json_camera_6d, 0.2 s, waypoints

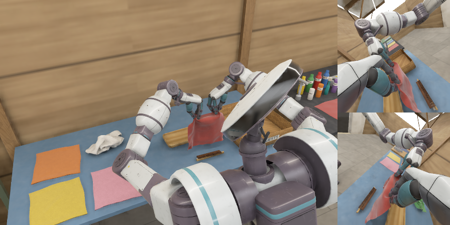R 271 -11 1530, -2 85 52, -94 17 -30, 0, tips 20 51 154, 31 64 155, 6 62 154. L 153 18 1495, 20 78 59, -90 39 -20, 0, tips 20 -49 153, 35 -61 154, 3 -61 155. Base. Camera 1898, -4 -84 -55
{"right": {"position": [0.271, -0.011, 1.530], "rotation": [0.346, 0.493, -0.798, -0.938, 0.166, -0.305], "gripper": 0.000, "thumb": [0.020, 0.051, 0.154], "index": [0.031, 0.064, 0.155], "middle": [0.006, 0.062, 0.154]}, "left": {"position": [0.153, 0.018, 1.495], "rotation": [0.384, 0.491, -0.782, -0.901, 0.386, -0.199], "gripper": 0.000, "thumb": [0.020, -0.049, 0.153], "index": [0.035, -0.061, 0.154], "middle": [0.003, -0.061, 0.155]}, "base": [0.000, 0.000, 0.000]}

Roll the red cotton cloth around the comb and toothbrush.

{"right": {"position": [0.259, -0.007, 1.515], "rotation": [0.355, 0.491, -0.796, -0.935, 0.170, -0.311], "gripper": 0.000, "thumb": [0.026, 0.086, 0.138], "index": [0.028, 0.038, 0.143], "middle": [0.007, 0.051, 0.149]}, "left": {"position": [0.141, 0.022, 1.478], "rotation": [0.383, 0.486, -0.785, -0.901, 0.383, -0.203], "gripper": 0.000, "thumb": [0.025, -0.083, 0.137], "index": [0.028, -0.044, 0.145], "middle": [0.007, -0.049, 0.148]}, "base": [0.000, 0.000, 0.000]}
